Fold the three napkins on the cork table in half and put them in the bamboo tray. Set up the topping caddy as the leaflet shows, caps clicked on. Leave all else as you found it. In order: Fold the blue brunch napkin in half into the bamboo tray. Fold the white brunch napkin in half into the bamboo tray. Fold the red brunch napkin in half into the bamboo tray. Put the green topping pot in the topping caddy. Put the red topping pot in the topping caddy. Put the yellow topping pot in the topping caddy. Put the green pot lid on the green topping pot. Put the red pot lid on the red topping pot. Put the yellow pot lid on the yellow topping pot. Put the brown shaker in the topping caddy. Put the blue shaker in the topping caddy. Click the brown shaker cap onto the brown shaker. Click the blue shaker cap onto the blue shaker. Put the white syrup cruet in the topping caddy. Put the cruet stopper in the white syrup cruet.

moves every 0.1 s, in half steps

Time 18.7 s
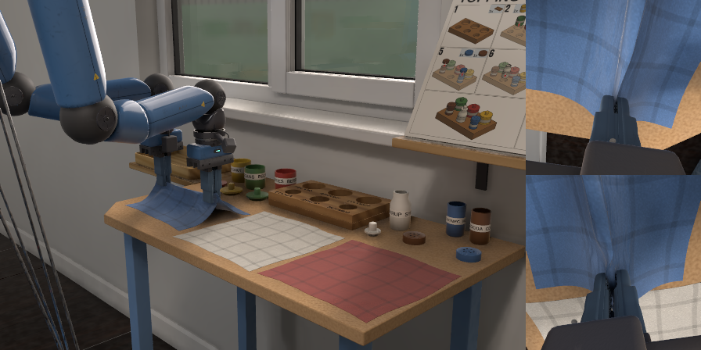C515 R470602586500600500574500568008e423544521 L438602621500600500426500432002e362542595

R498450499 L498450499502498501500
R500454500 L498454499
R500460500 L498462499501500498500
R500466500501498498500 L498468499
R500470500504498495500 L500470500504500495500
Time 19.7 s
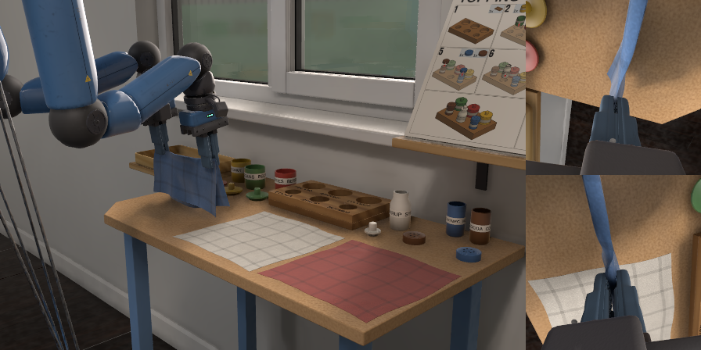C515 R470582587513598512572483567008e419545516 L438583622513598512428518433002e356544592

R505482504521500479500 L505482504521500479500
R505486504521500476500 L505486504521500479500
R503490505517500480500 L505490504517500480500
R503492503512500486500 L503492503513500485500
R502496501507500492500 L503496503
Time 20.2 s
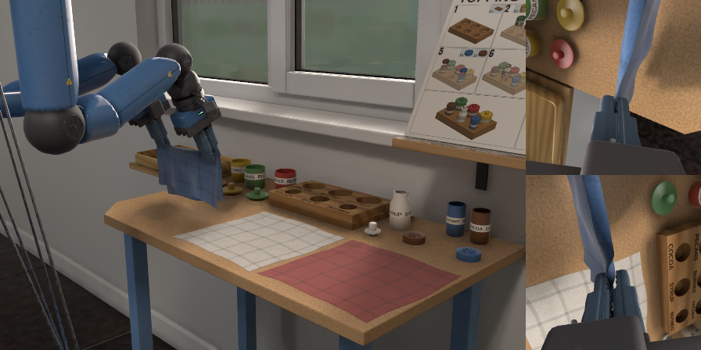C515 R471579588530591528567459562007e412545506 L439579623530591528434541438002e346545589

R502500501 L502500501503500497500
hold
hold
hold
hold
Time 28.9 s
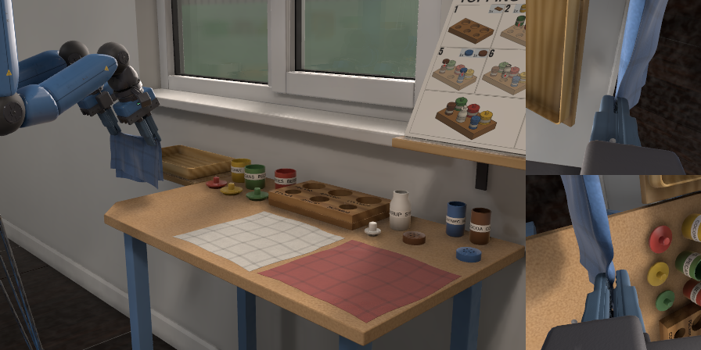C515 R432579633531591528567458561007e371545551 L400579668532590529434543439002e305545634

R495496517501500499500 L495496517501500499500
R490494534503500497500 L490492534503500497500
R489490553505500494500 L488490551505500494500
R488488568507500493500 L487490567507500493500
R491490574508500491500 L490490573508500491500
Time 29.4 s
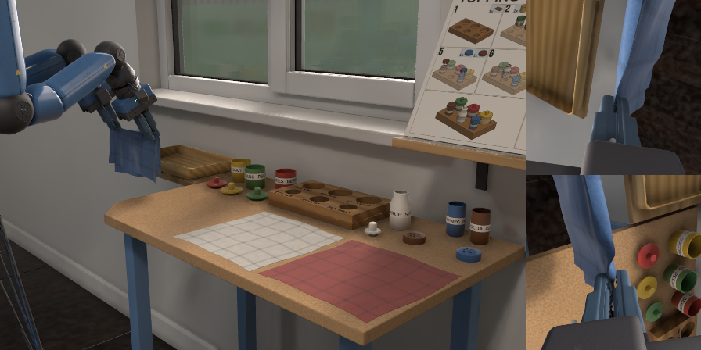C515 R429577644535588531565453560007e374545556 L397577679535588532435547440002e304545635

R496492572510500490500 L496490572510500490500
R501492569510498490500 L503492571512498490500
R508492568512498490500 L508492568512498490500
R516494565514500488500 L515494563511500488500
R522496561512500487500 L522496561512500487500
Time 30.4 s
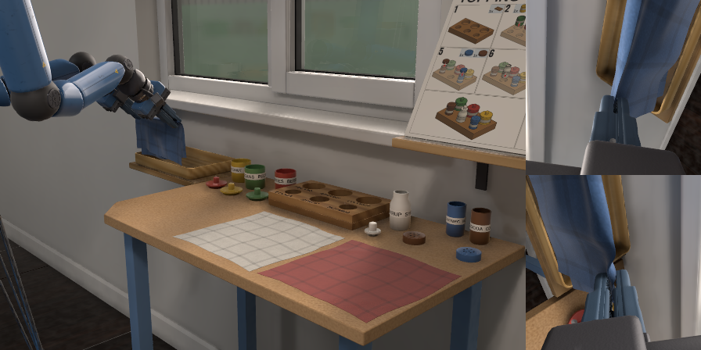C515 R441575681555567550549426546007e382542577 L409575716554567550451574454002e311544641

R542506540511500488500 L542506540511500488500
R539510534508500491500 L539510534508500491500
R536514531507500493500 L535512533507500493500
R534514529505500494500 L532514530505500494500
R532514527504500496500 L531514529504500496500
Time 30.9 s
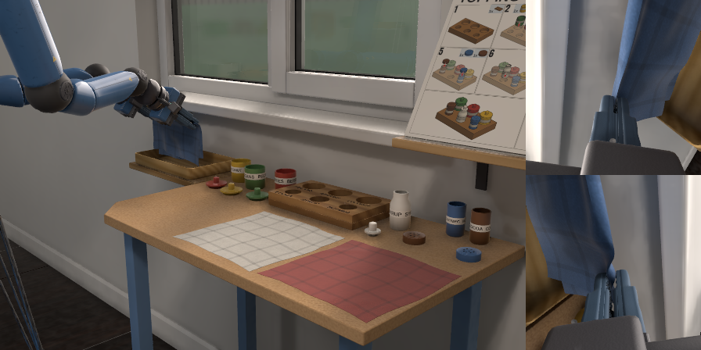C515 R452578691560558555543419540007e386539585 L419578726560558555457581460002e319542647

R528514526 L529512527
R526512525 L526512525
R526510525 L526512522
R525510523 L525510520
R522510520 L523510522
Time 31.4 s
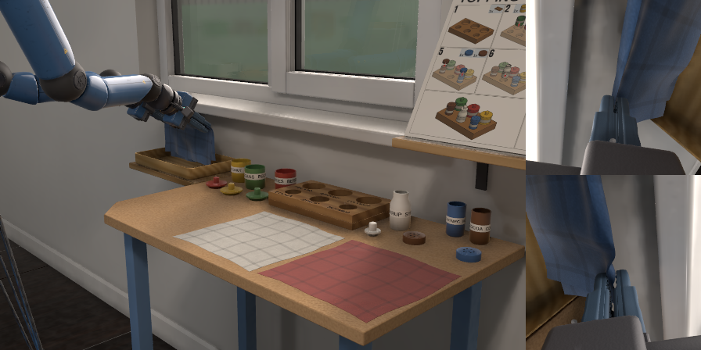C515 R459582698560557555542418539007e391534594 L426582732560557555458582461002e328539653

R520508516 L520508519
R516506512 L515506514
R510504510 L509504508
R504502504 L504500504
hold
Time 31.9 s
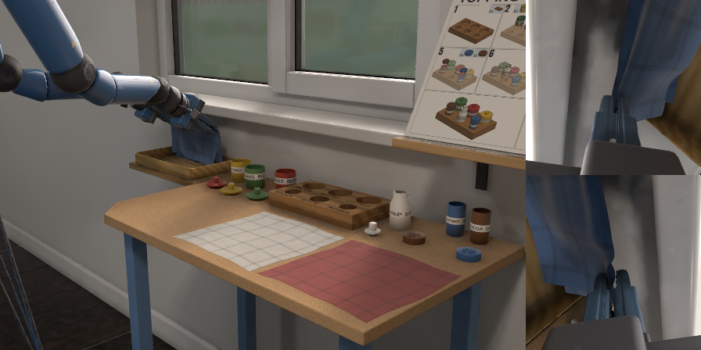C515 R463584702560557555542418539007e394531599 L431584737560558555458582461002e332536657

hold
L500498500
hold
hold
hold
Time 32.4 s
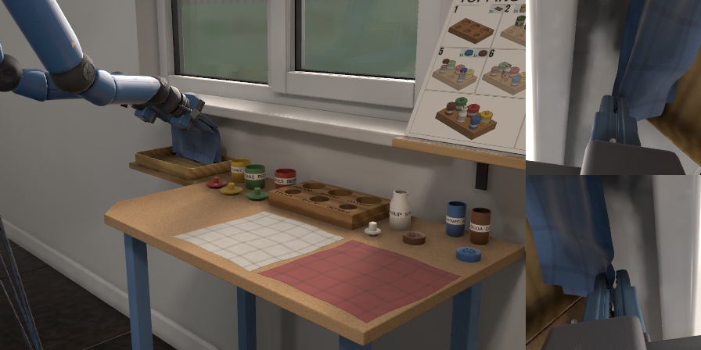C515 R463584702560557555542418539007e394531599 L431584737560557555458582461002e332536657

R500498500
hold
hold
hold
hold
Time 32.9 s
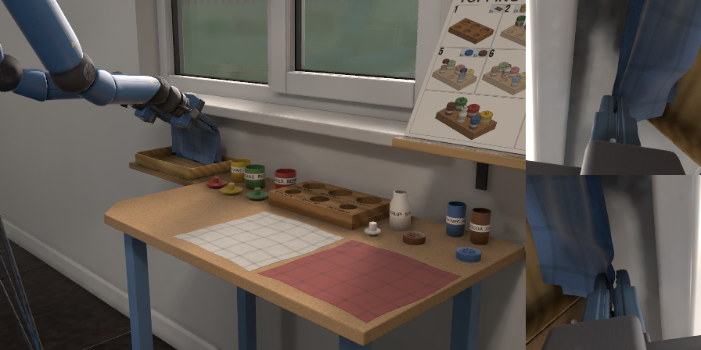C515 R463584702560557555542418539007e394531599 L431584737560557555458582461002e332536657

hold
hold
R506500505 L506500505
R513502512 L512502511
R516504515 L516504515
R513506515 L515506516
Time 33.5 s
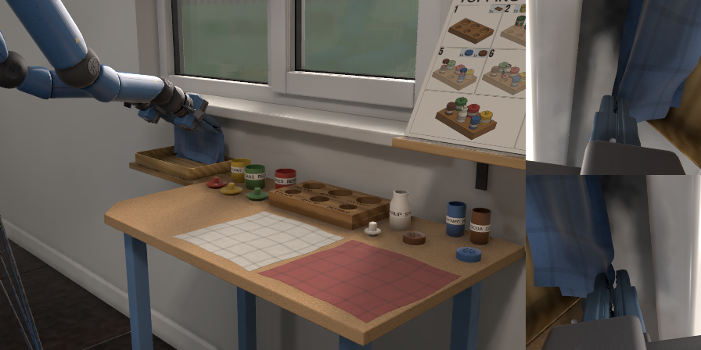C515 R466585704560557555542418539007e397528602 L434584739560557555458582461002e335534659

R506508508500498503500 L506508508500498500500
R497510497 L497512497
R488512489497500503500 L490512488499500501500
R481514482496500504500 L481514482496500504500
R481516482495500506500 L481516482495500506500
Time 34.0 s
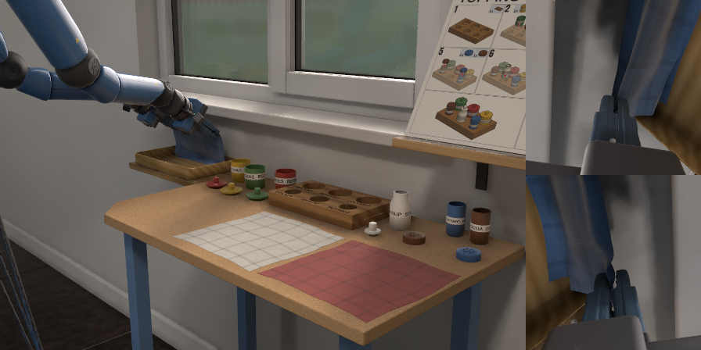C515 R464588702558561554545421541007e397528602 L431588737558560555456580459002e335534659

R481518485493500507500 L484516485493500507500
R483518486493500507500 L484518485492500509500
R484518485492500509500 L482518484492500509500
R485518484490500510500 L482518484492500509500
R484516485490500510500 L484516485490500510500
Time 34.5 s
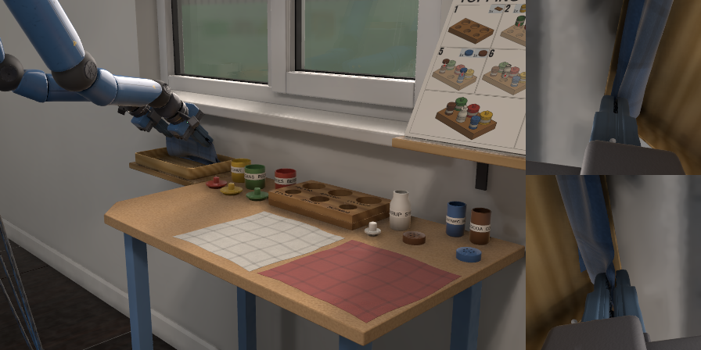C515 R459593698552569549551428547007e395530600 L427593733553569550450573453002e333536657

R484518485492500509500 L484518485490500510500
R484518485492500509500 L485520486492500509500
R484520485490500510500 L485520486492500509500
R485520486490500510500 L485520486490500510500
R485520486492500509500 L484520485490500510500
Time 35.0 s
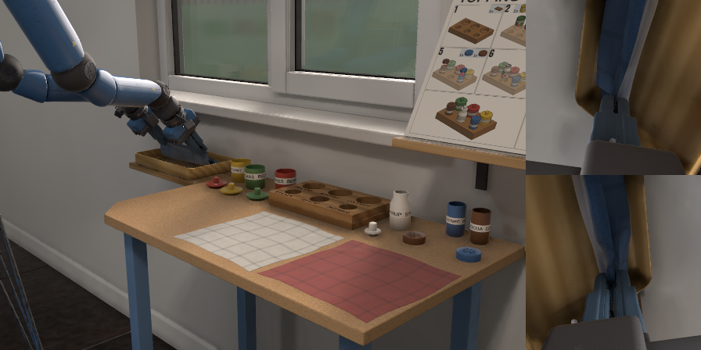C515 R455598695546577544557436552007e395530600 L423598729547577544444564448002e333536657

R485518486492500509500 L485520486490500510500
R485520486492500509500 L485520486490500510500
R485520486490500510500 L485518486492500509500
R485520486490500510500 L485520486492500509500
R485518486492500509500 L485520486492500509500
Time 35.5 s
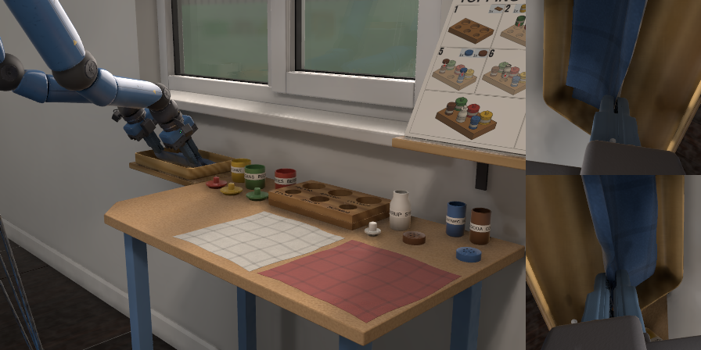C515 R451605690538585536562447558007e395530601 L418605725539585536438553442002e333536658

R485520486492500509500 L485520486492500509500
R485520486492500509500 L487518488492500509500
R488514489495500506500 L488514489493500507500
R491510492496500504500 L491510492495500506500
L496506496
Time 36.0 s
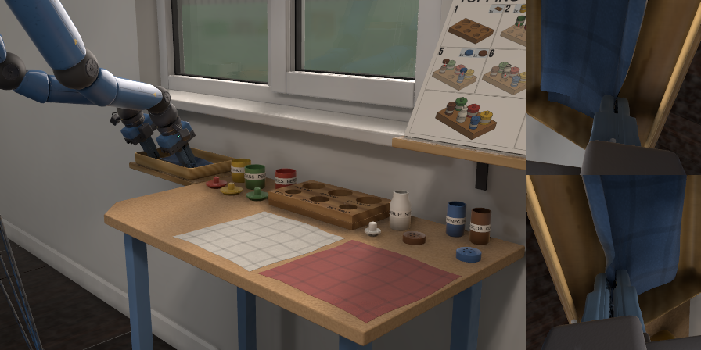C515 R447609688533589531565455561007e396529601 L415609722533589531435545439002e334535658

hold
hold
hold
R500500497499500501500 L497500497497500503500
R500500497497500503500 L496498496495500506500
R499498499496500504500 L494498495492500509500
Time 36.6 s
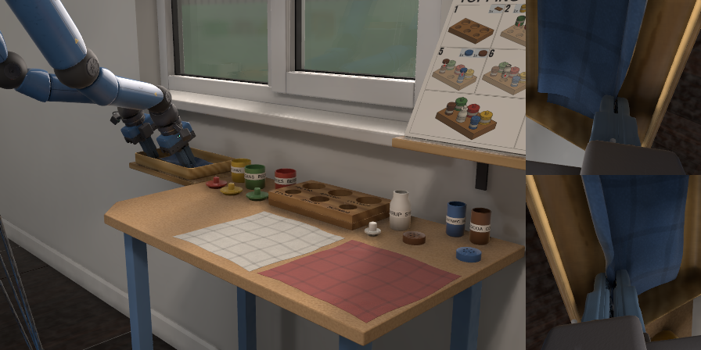C515 R447609687532590530566457561007e396529602 L415609722531591529434542438002e335535659

R497498497496500504500 L493498490490502510500
R497500494495500506500 L493498490489502512500
R497500494495502506500 L491496492489500512500
R497498497496502504500 L493496493490500510500
R497498497497500503500 L494498495493500507500
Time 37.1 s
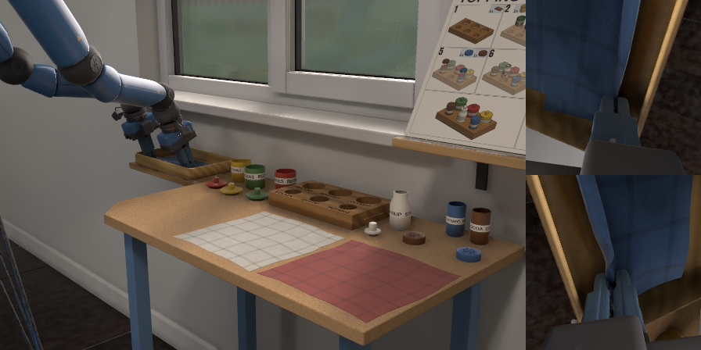C515 R447609686528593526568462562007e397527604 L413608720522595520430530436002e338532662

hold
hold
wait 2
R500500500503500497500 L500496500503500497500
R500498500505500494500 L500494500507500493500
R500496500507500490500 L500494500511500488500
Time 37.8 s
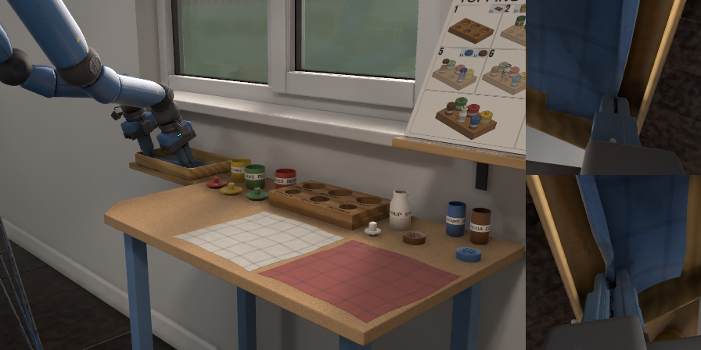C515 R447609686529592527568460562007e397528602 L413608719523595521430531436002e337533660

R501494501511500485500 L501492501514500485500
R500494500514500485500 L501492501515500484500
R500496500512498487500 L501494501515500484500
R501498501512498487500 L501496501515500484500
R501498501512500487500 L501496501516500482500
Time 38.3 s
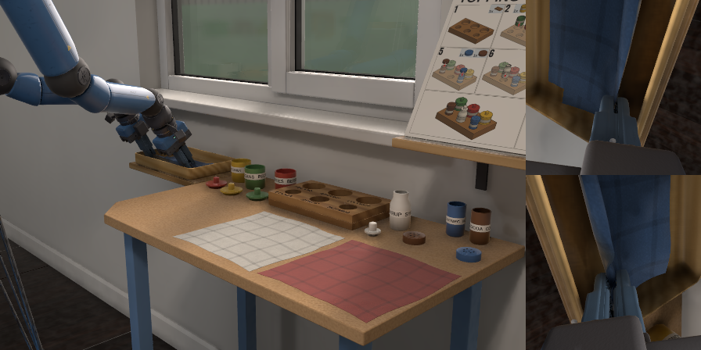C515 R447608686540584537561445557007e392533596 L413606720537587534436550441002e328538654

R501496501514500485500 L501496501516500482500
R501498501514500485500 L501496501516500482500
R501498501512500487500 L500498500515500484500
R501498501511500488500 L501498501515500484500
R501496501510500490500 L501500501511500485500
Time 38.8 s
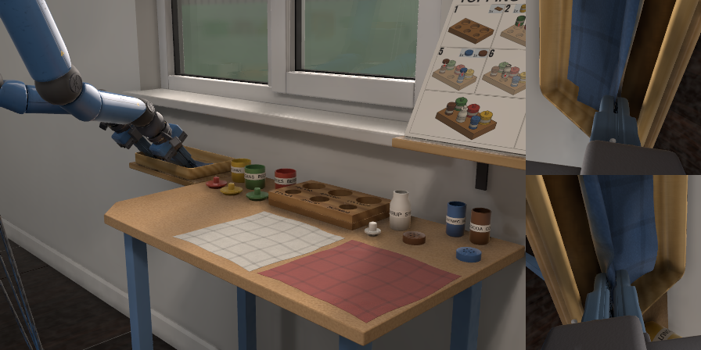C515 R447607687550574546554433551007e389536591 L413606720548575545444566449002e322542649

R500498500507500493500 L500500500508500491500
R500500500504500496500 L500500500504500496500
hold
hold
hold
R501498501500500500497 L501500501500500500510
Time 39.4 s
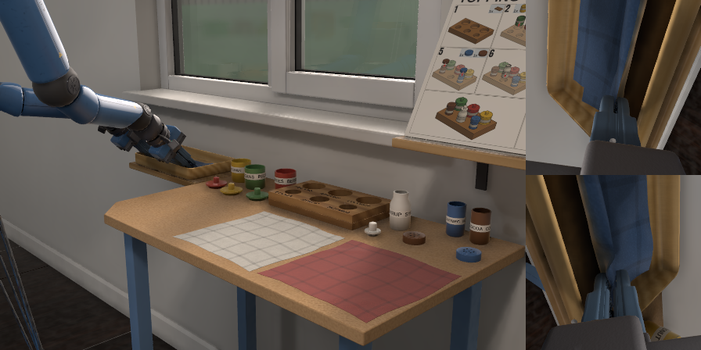C515 R447607687553569549550428548007e388537589 L414606720553570548449571452002e320542648

R503498503500500500510 L502498504500500500508
R503498503 L503496506
R503496503500500500514 L504496504500500500515
R501496501 L503496503
R500494500500500500516 L501494501500500500514
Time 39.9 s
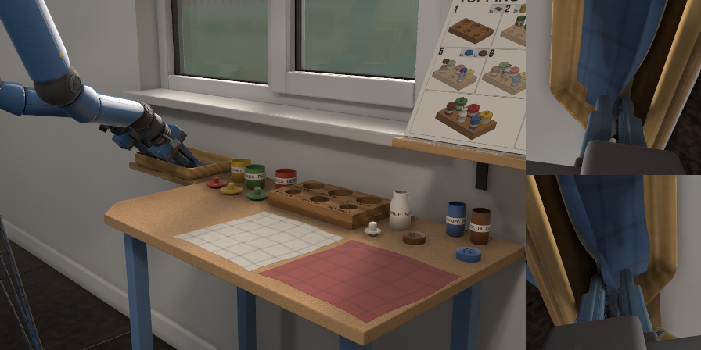C515 R448606688553569549550428548017e388537590 L415605722553570548449571452009e321542648

R500494500 L500492500
R500492500 L500490500
R497490497 L497488497
R494488492 L494486495
R490482490 L490482488
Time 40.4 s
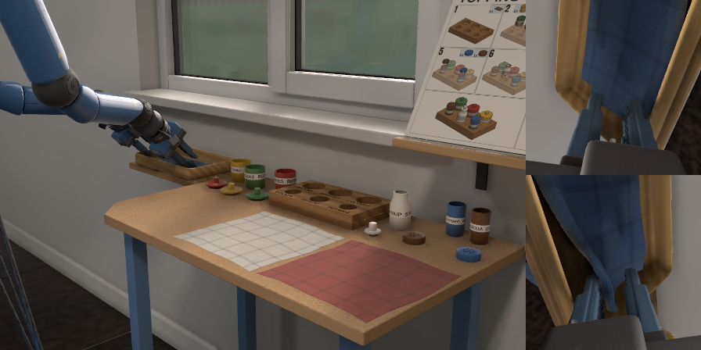C515 R448604687553569549550428548024e388538588 L414602721553570548449571452023e320542647

R484478485 L485476484
R480474481 L480474481
R478470480500500500504 L480470481501500499504
R477464478 L477466478
R475460477500500500504 L474460478500500500508
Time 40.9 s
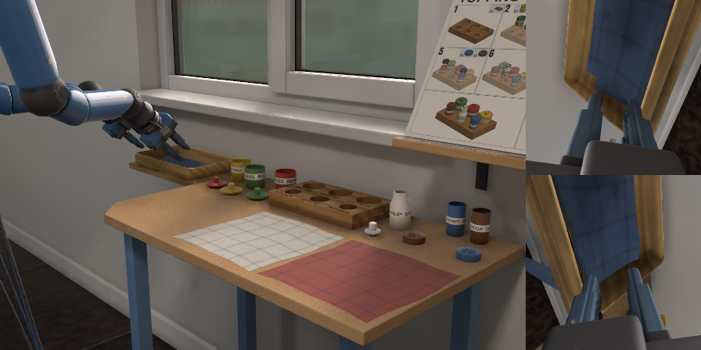C515 R442596682553570549551428548028e383541580 L409594716553569548449572453023e312544642

R472452474 L472452474
R469448471 L469448471
R474454475 L474454475
R481466482 L481466482
R491482492 L490482490
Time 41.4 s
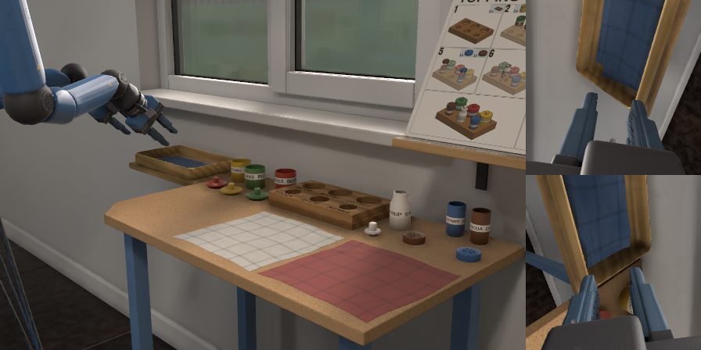C515 R435584675553569549550428548032e379544571 L401582709553570548449572453031e304545636

R499496499500502500503 L499494499500500500503
hold
R500500500500500500500
hold
hold
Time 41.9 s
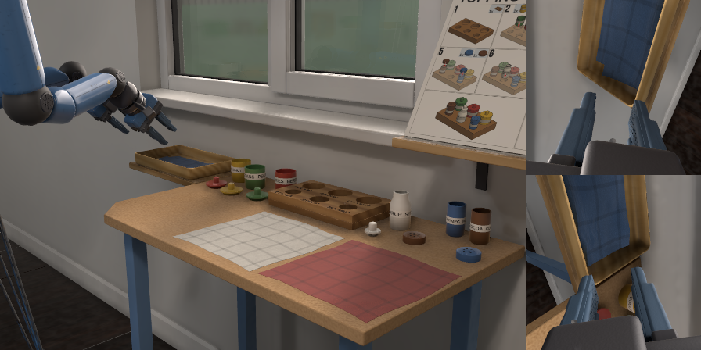C515 R435583675553569549551428547035e379544570 L401581709553570548449572453034e304545636

hold
hold
hold
L513508509496500504494
L526518522492500509484
